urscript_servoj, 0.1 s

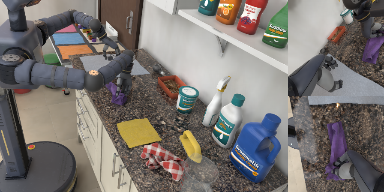R joints 86 9 -86 69 83 -104 -6, 525 -70 762, -31 -70 -64, 27 59 -77, 0, tips 15 40 125, 23 53 126, 4 52 126, -12 47 122, -28 49 109. L joints 93 64 -82 127 67 -76 56, 489 215 847, 0 0 -100, -99 16 0, 45, tips 15 -17 124, 21 -76 125, 4 -77 125, -13 -77 122, -28 -78 109. Torso joints 674. Base. Camera 434 -1147 1509, 18 81 -56, 98 -13 12
servoj([1.4930, 0.1653, -1.5086, 1.2098, 1.4556, -1.8137, -0.1068]) # right
rq_move(255) # right
set_thumb([0.015, 0.040, 0.125]) # right
set_index([0.023, 0.053, 0.126]) # right
set_middle([0.004, 0.052, 0.126]) # right
set_ring([-0.012, 0.047, 0.122]) # right
set_little([-0.028, 0.049, 0.109]) # right
servoj([1.6210, 1.1143, -1.4369, 2.2107, 1.1682, -1.3187, 0.9740]) # left
rq_move(136) # left
set_thumb([0.015, -0.017, 0.124]) # left
set_index([0.021, -0.076, 0.125]) # left
set_middle([0.004, -0.077, 0.125]) # left
set_ring([-0.013, -0.077, 0.122]) # left
set_little([-0.028, -0.078, 0.109]) # left
set_torso([0.674])
set_base([0.000, 0.000, 0.0000])

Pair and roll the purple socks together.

servoj([1.4914, 0.1650, -1.5091, 1.2054, 1.4535, -1.8116, -0.1108]) # right
set_thumb([0.020, 0.079, 0.105]) # right
set_index([0.018, 0.030, 0.115]) # right
set_middle([0.005, 0.041, 0.120]) # right
set_ring([-0.012, 0.048, 0.121]) # right
servoj([1.6213, 1.1133, -1.4369, 2.2111, 1.1680, -1.3197, 0.9750]) # left
rq_move(137) # left
set_index([0.021, -0.077, 0.125]) # left
set_ring([-0.013, -0.077, 0.121]) # left
set_base([0.000, 0.000, -0.0001])
